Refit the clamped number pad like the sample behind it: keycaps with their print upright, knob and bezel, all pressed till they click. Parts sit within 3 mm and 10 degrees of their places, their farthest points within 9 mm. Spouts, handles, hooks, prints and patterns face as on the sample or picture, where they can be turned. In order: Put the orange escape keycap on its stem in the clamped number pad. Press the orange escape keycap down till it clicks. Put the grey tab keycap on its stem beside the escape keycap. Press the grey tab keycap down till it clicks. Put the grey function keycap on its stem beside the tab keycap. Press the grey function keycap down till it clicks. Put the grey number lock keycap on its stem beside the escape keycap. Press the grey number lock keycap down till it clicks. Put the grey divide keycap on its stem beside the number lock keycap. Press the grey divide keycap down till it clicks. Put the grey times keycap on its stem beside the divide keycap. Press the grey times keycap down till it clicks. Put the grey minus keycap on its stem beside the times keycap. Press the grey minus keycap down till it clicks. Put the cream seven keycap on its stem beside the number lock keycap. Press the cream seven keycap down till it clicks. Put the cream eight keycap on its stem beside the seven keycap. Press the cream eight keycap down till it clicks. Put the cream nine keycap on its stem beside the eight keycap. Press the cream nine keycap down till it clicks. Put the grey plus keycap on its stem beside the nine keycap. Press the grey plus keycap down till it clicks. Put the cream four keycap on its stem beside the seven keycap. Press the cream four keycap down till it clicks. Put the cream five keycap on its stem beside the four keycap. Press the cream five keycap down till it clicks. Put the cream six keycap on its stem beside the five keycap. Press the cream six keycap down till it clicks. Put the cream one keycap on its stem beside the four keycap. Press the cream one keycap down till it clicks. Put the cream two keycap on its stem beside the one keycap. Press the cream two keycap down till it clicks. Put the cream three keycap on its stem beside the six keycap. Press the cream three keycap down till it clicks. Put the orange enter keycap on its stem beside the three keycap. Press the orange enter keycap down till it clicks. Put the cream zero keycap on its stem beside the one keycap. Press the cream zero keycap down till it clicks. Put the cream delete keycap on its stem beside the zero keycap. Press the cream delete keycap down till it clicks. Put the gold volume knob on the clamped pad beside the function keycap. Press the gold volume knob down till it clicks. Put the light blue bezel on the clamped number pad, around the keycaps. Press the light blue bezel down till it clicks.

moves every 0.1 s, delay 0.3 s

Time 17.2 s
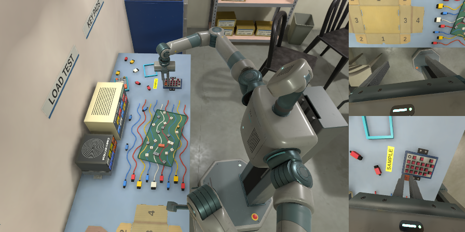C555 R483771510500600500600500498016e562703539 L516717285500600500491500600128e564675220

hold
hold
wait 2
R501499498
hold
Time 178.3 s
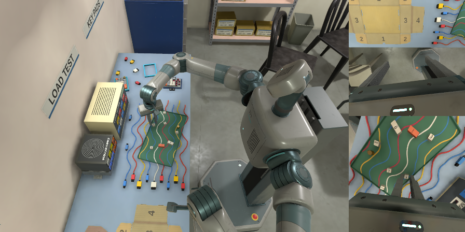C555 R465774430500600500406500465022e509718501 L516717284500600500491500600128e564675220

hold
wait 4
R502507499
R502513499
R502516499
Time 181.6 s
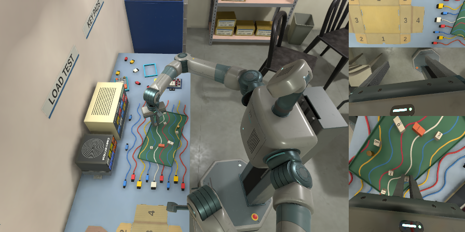C555 R468780431500600500406500465016e512721504 L516717284500600500491500600128e564675220

R516478545500480500500
R521487558500479500500
R523494565500479500500
R524498567500479500500
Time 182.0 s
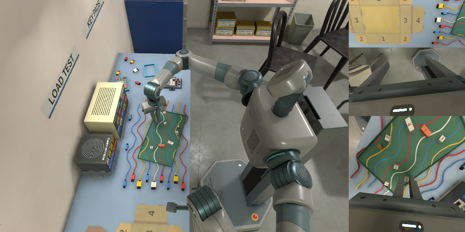C555 R470772436500600500412500453016e514718507 L516717284500600500491500600128e564675220

R524499568500479500500
R525500568501479500500
R525499568501479500500
R525499567501479500500
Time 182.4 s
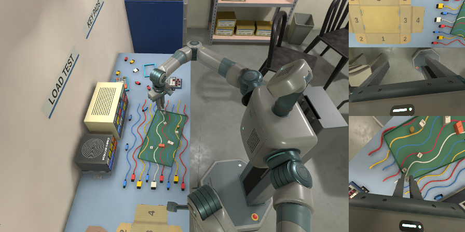C555 R477770458499600499426499433016e529714521 L516717285500600500491500600128e564675220

R524499568500479500500
R524500568500479500500
R524500568500479500500
R524499567501478500500
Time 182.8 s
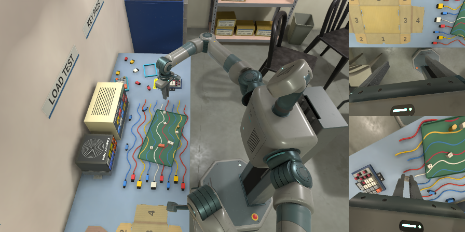C555 R484770481499600500445499417016e548709534 L516717285500600500491500600128e564675220

R523499564501478500500
R522499559501478500500
R518501548501479500500
R513502536501480501500
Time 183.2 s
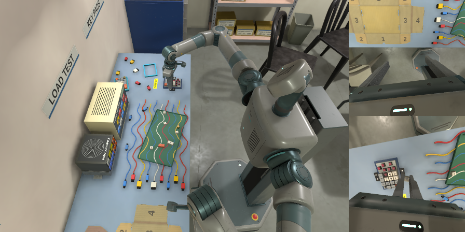C555 R493771506500600499470499405016e570700541 L516717285500600500491500600128e564675220

R508502520500486500500
R504501509500492500500
hold
hold
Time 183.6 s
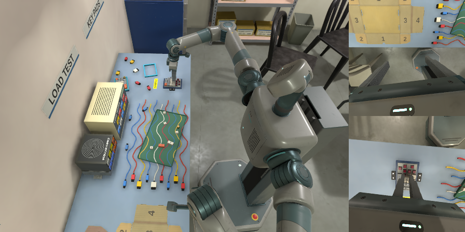C555 R497771520500600500492500400016e579696543 L516717285500600500491500600128e564675220

hold
hold
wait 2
R501498498
hold
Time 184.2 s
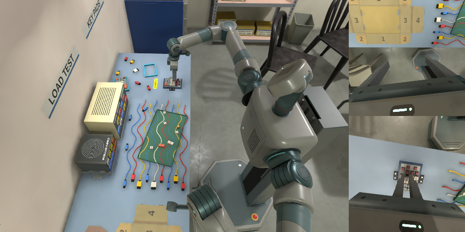C555 R497772521500600500495500400016e580696543 L516717285500600500491500600128e564675220

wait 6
R501504499
R500508500
R500510500
R500509500501500500510
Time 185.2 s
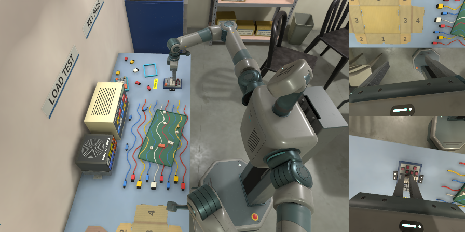C555 R497771521500600500495500400016e579696543 L516717285500600500491500600128e564675220

R501505500501500500504
hold
hold
hold
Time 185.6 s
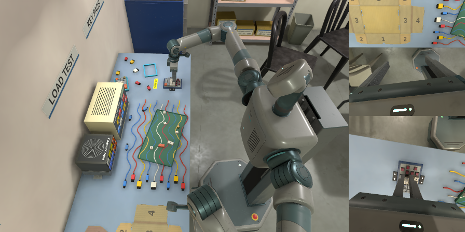C555 R497775521500600500495500400024e579697543 L516717285500600500491500600128e564675220

hold
R500498500
R498496500500500500480
hold
R499497501
hold
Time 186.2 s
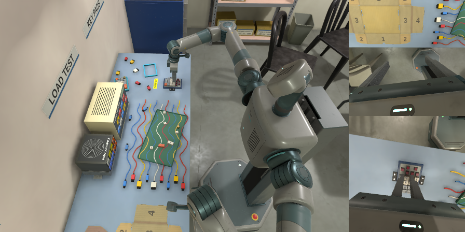C555 R497775521500600500495500400020e579697543 L516717285500600500491500600128e564675220

R500499500
R501506499
R501513499
R501520499
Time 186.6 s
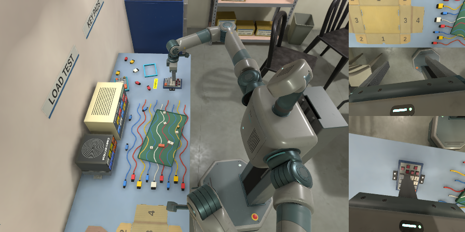C555 R496774521500600500495500400000e578697543 L516717285500600500491500600128e564675220

R501525499
R501526500
hold
hold
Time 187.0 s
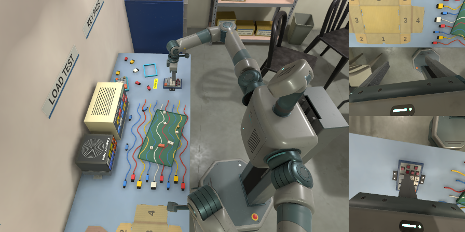C555 R496775521499600501494501400000e578697543 L517717284500600500491500600128e564675220

hold
hold
hold
R501512499
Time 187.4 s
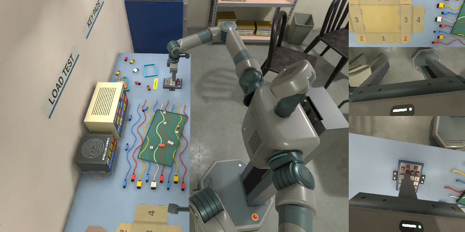C555 R496775521498600501494501400000e578697543 L517717284500600500491500600128e564675220

R501499498
R500489492499499499500
R498481483499498500526
R496480463499496501500
R494486446500495500500
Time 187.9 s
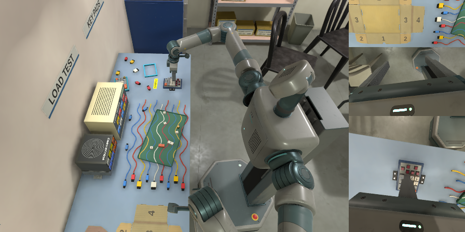C555 R496775521500600501495501400000e578697543 L516717284500600500491500600128e564675220

R491494434500494500500
R488498431500493500500e455516491
R488500430500493500500
R488499430500493500500
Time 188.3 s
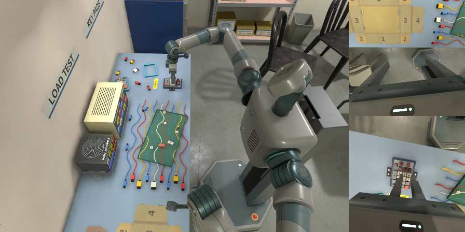C555 R495770511500600500498500400026e574699542 L516716285500600500491500600128e564675220

R489499429499493500500
R489499429499493500500
R489499429499493500500e443518473
R489499429500493500500e441516469
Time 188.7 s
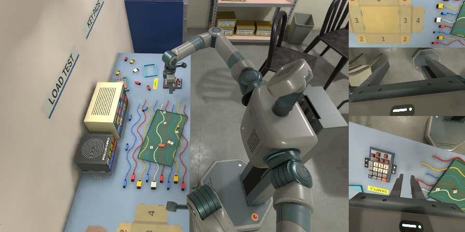C555 R490770485500600501507501400026e555706537 L516717285500600500491500600128e564675220

R489499430500493500500e441514465
R489500430500493500500e441514460
R489501433500493500500e444513457
R490503439499493500500
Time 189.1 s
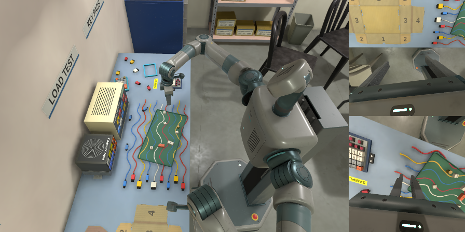C555 R487770464500600500514500401026e540710530 L516717285500600500491500600128e564675220

R493508453499493500500
R496513469499493500500
R499511484
hold
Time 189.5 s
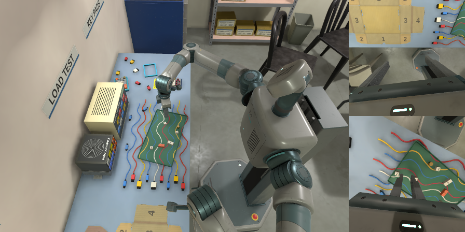C555 R483770441500600501522501402026e522715516 L516717284500600500491500600128e564675220

R501502499
hold
hold
hold
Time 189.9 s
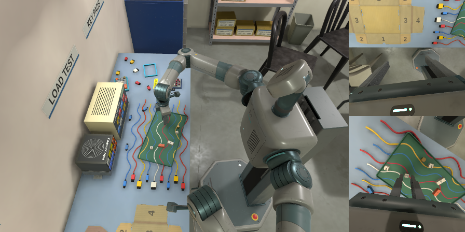C555 R482774433500600500528500404026e516718510 L516717284500600500491500600128e564675220

hold
hold
R501500501
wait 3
R501499501
hold
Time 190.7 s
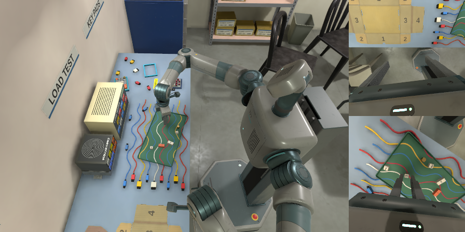C555 R482774433500600500528500404026e517718510 L516717284500600500491500600128e564675220

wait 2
R501506500
R501512501
R501515501
R501513501
R501508500
hold
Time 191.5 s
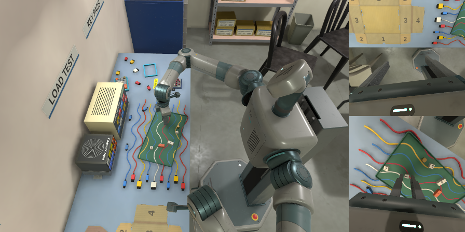C555 R482777433500600500528500404026e517719510 L516717284500600500491500600128e564675220

hold
R501499500501500501487
hold
hold
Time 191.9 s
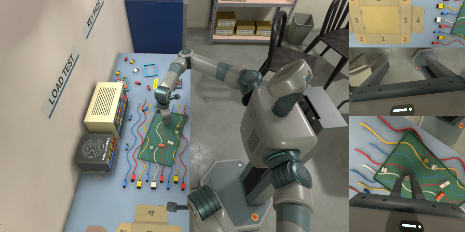C555 R482780433500600500528500404026e518720510 L516717285500600500491500600128e564675220

hold
hold
hold
R501493501500497500500
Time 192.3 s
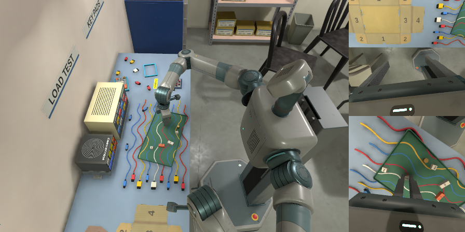C555 R482780433499600501528501404016e517720510 L516717284500600500491500600128e564675220

R501485502500494500500
R503477510500488500500
R506473521500483500500
R511478537500479499500
R514485549500478499500
R515493557500478499500
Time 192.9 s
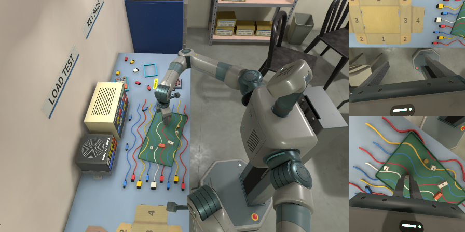C555 R482776434499600501534501406016e517718511 L516717284500600500491500600128e564675220

R516497560500478500500
R516499560500478500500
R516499560500477500500
R515499559500477500500
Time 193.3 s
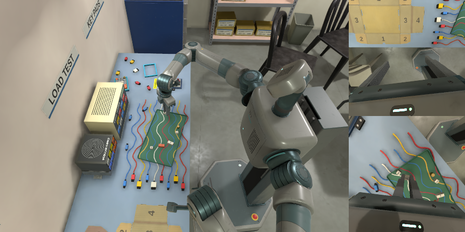C555 R486770448500600500556500417016e528713521 L516717285500600500491500600128e564675220

R516499559501477500500
R516499559501478500500
R516499560501478500500
R516499560500478500500
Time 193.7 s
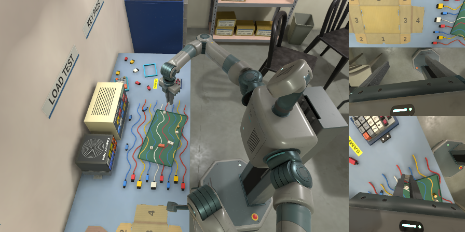C555 R491770471500600500578500437016e551707535 L516717285500600500491500600128e564675220

R516499559500477500500
R515498557500477500500
R514499552501477500500
R511501542501477501500
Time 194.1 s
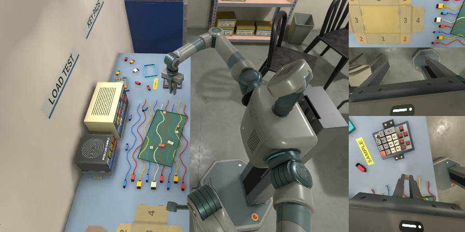C555 R496770491500600500591500459016e568701541 L516717285500600500491500600128e564675220

R508503531501479500500
R505502518501485500500
R503501508
hold
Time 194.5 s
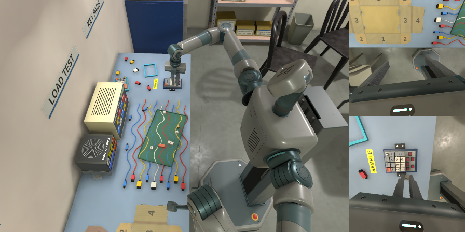C555 R499770507500600500598500481016e577698543 L516717285500600500491500600128e564675220

hold
hold
hold
hold
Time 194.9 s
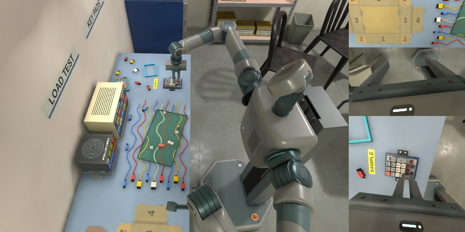C555 R500771512500600501600500494016e579697543 L516717285500600500491500600128e564675220

hold
R501498499
hold
hold
R501499499
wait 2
R501504499
R501509499499499500500
R501512499
R501510499500500500510
R501506500500500500504
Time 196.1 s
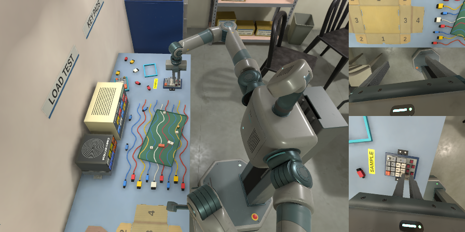C555 R500771511500600501600500494016e579697543 L516717285500600500491500600128e564675220

hold
hold
hold
hold
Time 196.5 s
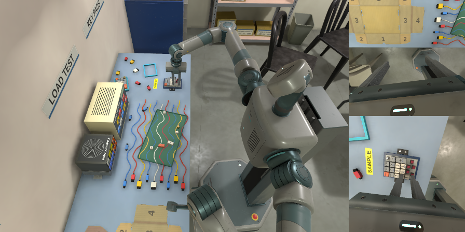C555 R500775511500600500600500495024e579697543 L516717285500600500491500600128e564675220

hold
R501497500
R501496500500500500480
R501495500
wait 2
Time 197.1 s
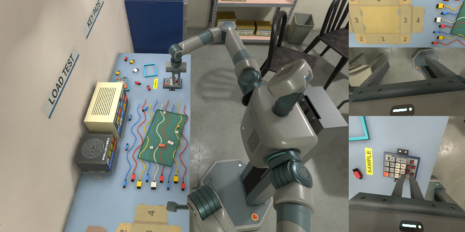C555 R500775511500600500600500495020e579697543 L516717285500600500491500600128e564675220

R501500499
R501506499
R501514499
R501519500
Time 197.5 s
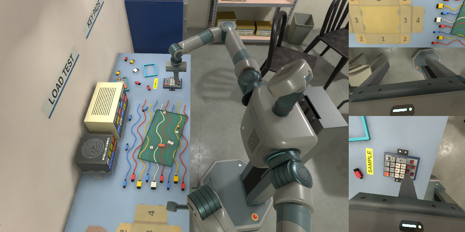C555 R500774511500600500600500495000e579697543 L516717285500600500491500600128e564675220

R501524499
R501525500
hold
hold
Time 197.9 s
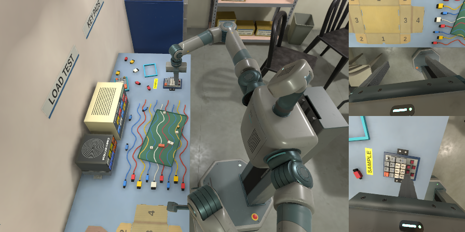C555 R500775511499600500600501495000e579697543 L517717284500600500491500600128e564675220

R502525500
hold
hold
R501511500
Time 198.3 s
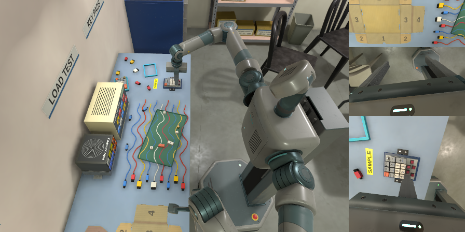C555 R500775511499600501600501495000e579697543 L517717284500600500491500600128e564675220

R501498499
R499489493
R496481485499499500522
R490480466
R486486450500498501500
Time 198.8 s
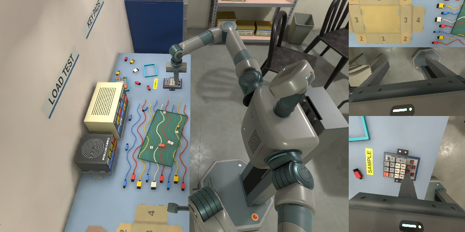C555 R500775511500600500600500495000e578698543 L516717285500600500491500600128e564676220

R482495439500497500500e451517491
R479499436500497500500e446518487
R478499436500497500500e444517484
R479499436500497500500e442518480
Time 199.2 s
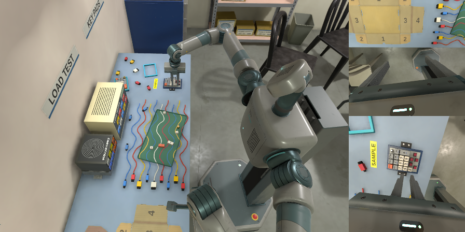C555 R498770502500600500600500496022e573699542 L516716285500600500491500600128e564675220

R479499436500497500500e439516475
R479499435500497500500e440518472
R480500438500497500500e443516470
R482503443
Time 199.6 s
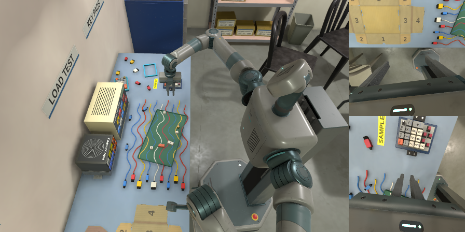C555 R490770481500600500600500500022e555705537 L516717285500600500491500600128e564675220

R487509457500497501500
R492513471
R496511485
R499506494499499500500
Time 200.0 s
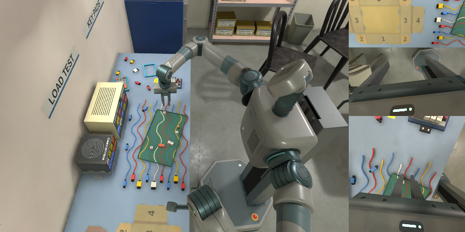C555 R484770460500600500600500503022e536711527 L516717285500600500491500600128e564675220

hold
hold
hold
hold
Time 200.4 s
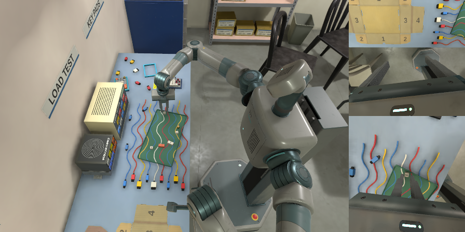C555 R481774453500600500600500505022e530714522 L516717285500600500491500600128e564675220

hold
R501500501
hold
hold
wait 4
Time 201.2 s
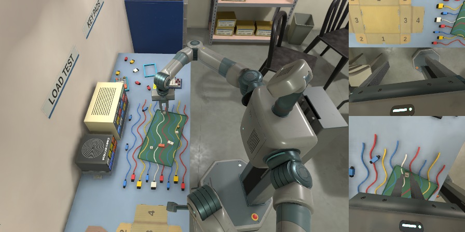C555 R481774453500600500600500505022e530714522 L516717285500600500491500600128e564675220

R501505500
R501512500500501500500
R501514501
R501512501
R501507500
R500504500
R497501500
